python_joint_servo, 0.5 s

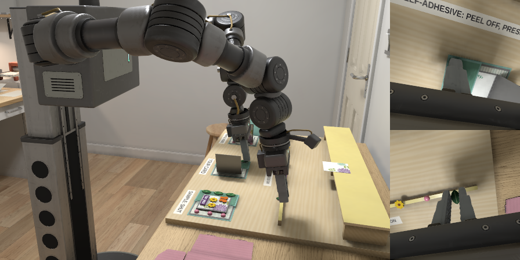R joints 99 24 -124 79 -55 3 -29, 648 -261 73, 21 -1 -98, -7 -100 0, 15. L joints 95 2 -119 92 -60 -8 -2, 538 43 41, 21 -1 -98, -3 -100 0, 0. Torso joints 731. Base. Camera 603 -1050 474, -20 93 -30, 98 21 0
right.servo_j([1.725, 0.422, -2.169, 1.381, -0.961, 0.050, -0.510])
right.gripper.move(0.015)
left.servo_j([1.656, 0.040, -2.081, 1.606, -1.051, -0.140, -0.041])
left.gripper.move(0.000)
torso.move(0.731)
base.move(0.000, 0.000, 0.000)

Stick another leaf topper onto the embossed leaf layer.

right.servo_j([1.725, 0.422, -2.169, 1.380, -0.961, 0.051, -0.511])
right.gripper.move(0.007)
left.servo_j([1.646, 0.037, -2.086, 1.596, -1.045, -0.145, -0.048])
